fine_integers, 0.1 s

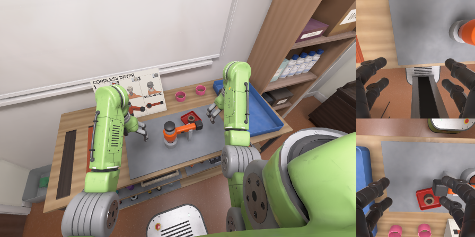R 464 -353 255, 0 0 -100, -7 100 0, 80, tips 18 -48 147, 18 48 147, -18 47 146, -18 -48 146. L 465 76 256, 0 0 -100, -7 -100 0, 90, tips 19 53 147, 18 -53 147, -18 -53 146, -18 53 147. Base. Head -17 53. Camera 103 -23 831, 57 -18 -80, -30 -95 0
46380,-35344,25502,-1081,31362,7,7953,1809,-4770,14673,1842,4783,14668,-1842,4746,14640,-1842,-4777,14631,46461,7630,25555,31373,-1119,0,8980,1901,5286,14698,1842,-5294,14672,-1842,-5263,14640,-1842,5277,14661,0,0,0,-3013,9329

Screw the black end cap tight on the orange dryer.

done
